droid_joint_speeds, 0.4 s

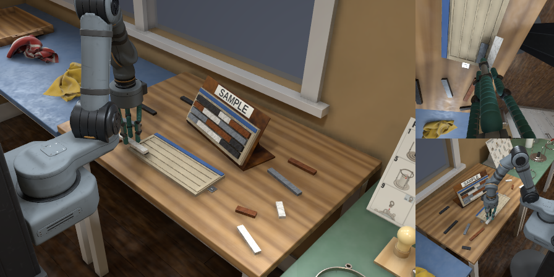R joints -2 -34 15 138 -8 32 58, 416 152 62, 0 0 -100, -49 -87 0, 29. Torso joints 741. Base. Camera -255 -853 875, 59 57 -57, 70 -71 1

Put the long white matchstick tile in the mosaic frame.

[0.46, 0.11, -0.01, 0.13, 0.05, -0.13, -0.55, 0.85, 0.000, 0.000, 0.000, 0.000]
